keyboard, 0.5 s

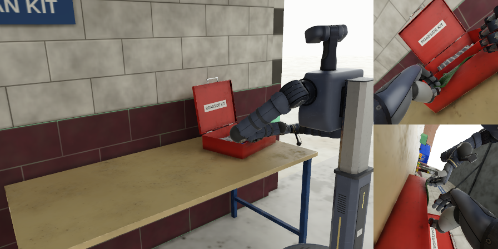R 523 586 1919, -91 19 36, -41 -36 -84, 25, tips 15 27 124, 21 67 125, 4 67 125, -12 68 122, -27 70 109. L 395 592 1786, -31 88 37, 57 48 -67, 0, tips 16 -45 122, 20 -58 125, 4 -56 124, -13 -53 122, -28 -54 109. Base. Camera 697, -1 25 97, 100 4 0

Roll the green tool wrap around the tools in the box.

R> d20 r9 s8 z4 thumb 0 -1 0 index 0 1 0 middle 0 1 0 ring 0 1 0 little 0 1 0
